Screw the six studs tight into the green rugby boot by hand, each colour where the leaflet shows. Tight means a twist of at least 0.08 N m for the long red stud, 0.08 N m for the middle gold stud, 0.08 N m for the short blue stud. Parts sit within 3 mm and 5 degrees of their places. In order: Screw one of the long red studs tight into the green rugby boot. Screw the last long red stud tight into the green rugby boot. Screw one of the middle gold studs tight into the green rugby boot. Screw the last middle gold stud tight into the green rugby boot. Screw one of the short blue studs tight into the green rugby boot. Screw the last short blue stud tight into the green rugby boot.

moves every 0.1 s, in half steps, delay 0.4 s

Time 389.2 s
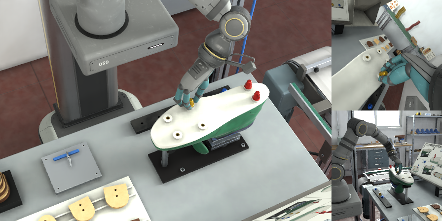C554 R526756442500600500430500429016t513524605i521552606m506555606e479677502

R498498498500406498500t500500499
R498496496498422498500i500499500
R500496496500432498500
R500498496500436498500
R498500496500436500500
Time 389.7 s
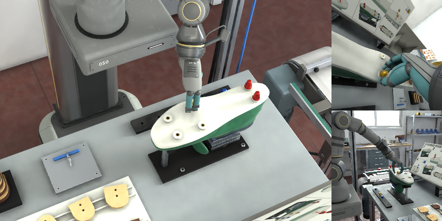C554 R525756443499600501513501401023t513521605i520557605m506557605e472672520

R500500496500434500500
R500500498500432498500
R502498498500422498500
R500498498500404498500
R500498498500388498500
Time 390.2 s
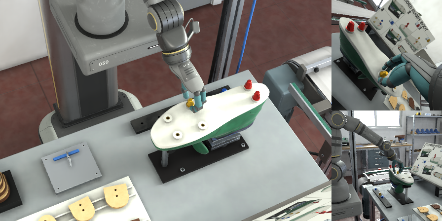C554 R525756442499600500562501422022t513522604i520556605m506557605e471672520

R500500498500380498500e486528405
R498500498500380500500
R498500500500380500500
R498500498500380500500
R498502500500380500500
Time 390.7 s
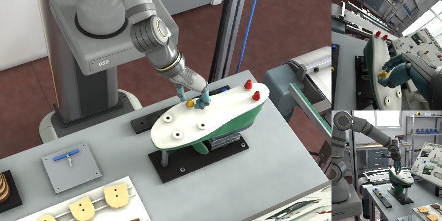C554 R525756442500600500598500483022t513521604i520556605m506557605e470675505

R498502498500380500500
R498500498500382500500
R498500498500400502500
R500500500500440502500
hold
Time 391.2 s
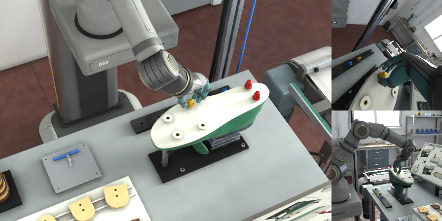C554 R525756442501600500571500571022t513521604i520556605m506557605e471687484

hold
hold
hold
Rt500503500i500496500m500496500
hold
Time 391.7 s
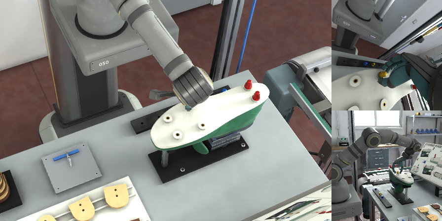C554 R525756442500600500523500597022t513521604i520556605m506557605e477694478

Rt500503500i500496500m500495500
Rt500503500i500496500m500495500
Ri500496500m500495500
Rt500503500i500496500m500495500
Rt500498500i500495500m500495500
Ri500495500m500500499
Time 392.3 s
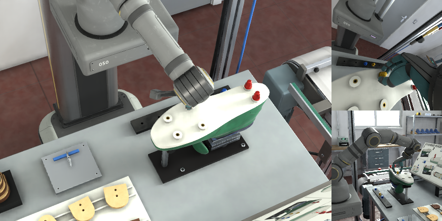C554 R525756442500600500523500597014t513525604i520552605m506552605e477694478

R498500498i500495500m500501499
Rt500505499i499499499m500497498
Rt500510498i499497498m499494498
Rt501512497i499496497m499493498
Rt501511497i499495498m499492497
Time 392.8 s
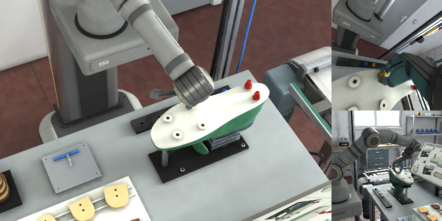C554 R525756442500600500523500597012t513523604i520547606m506549605e477694478

Rt501512497i499495498m500491497
R500500500500520500500t500510497
R500500500500560500500t500511497m500491496
R498500500500598500500
R498500500500616500500
R498500500500622500500
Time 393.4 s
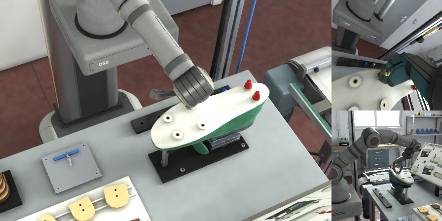C554 R525756442500600500524500597008t514527604i520546605m505549606e476694478

R498500500500624500500
R498500500500624500500
R498500500502624500500t503512496i499497499m499490495
R498500500502622500500
R498502500500622500500
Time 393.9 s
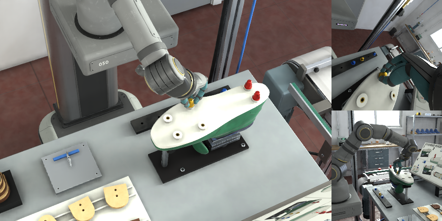C554 R525756442500600500586500552008t512526604i520545604m506549606e469681493

R498502500500614500500
R498502502500594500500
R498502502500576500500
R498502502500566500500
R500502502502564500500t504510497m498489495
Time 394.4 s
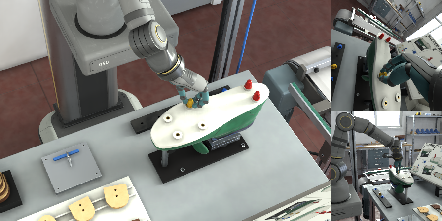C554 R526756442500600500591500458008t512527604i520546605m506550606e470673515

R500502502502564500500
R500502502502562500500
R500502502500564500500m499488494
R500502502500578500500
R500500500500600502500
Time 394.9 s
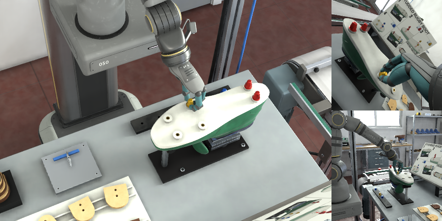C554 R525756442500600500551500414008t513528604i520546605m506550606e472672521

R500500500500616502500
R502500500498622500500t500509497i498494498m500489495
R500500500498622500500
R500500498500622500500
R500500498500624502500
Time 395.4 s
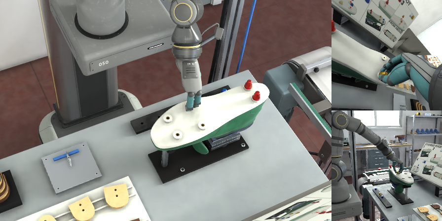C554 R525756442500600501490501400007t515528604i520547605m504549606e474674513

R500500500500622502500e553558419
R500500500500592502500
R500500500500550500500
Rt500510497i500496499m500489494
hold
